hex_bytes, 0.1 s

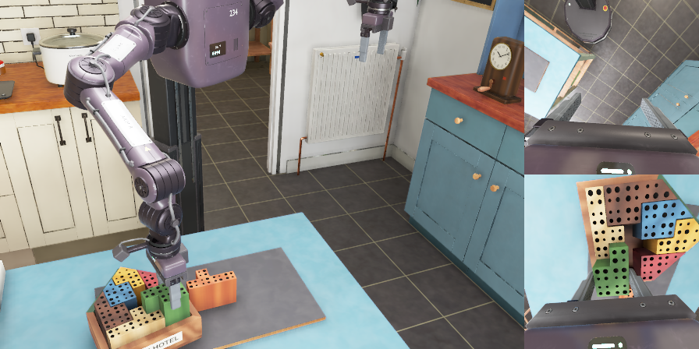R -179 733 742, 1 100 0, -54 1 84, 58. L 347 373 1402, 0 100 0, 62 0 79, 110. Camera 869, 2 50 87, 100 -3 0

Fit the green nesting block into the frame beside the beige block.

80480288780080080093A800800800800800800000
